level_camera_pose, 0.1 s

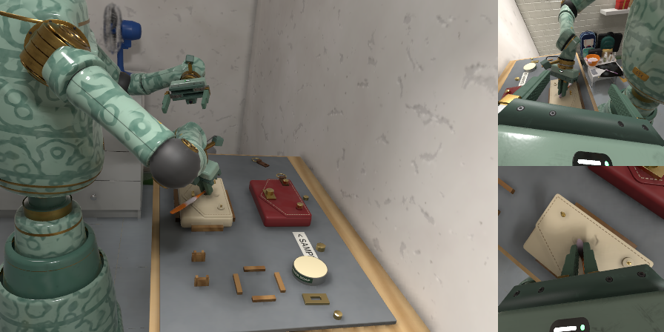R -56 566 1050, 24 87 42, 87 0 -50, 11. L -151 366 1180, 0 31 -95, -96 26 8, 110. Base. Camera 1396, 5 41 91, 99 -12 0
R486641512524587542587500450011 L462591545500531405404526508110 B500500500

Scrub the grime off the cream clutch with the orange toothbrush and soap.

R486642515524588542587500450000 L463592545
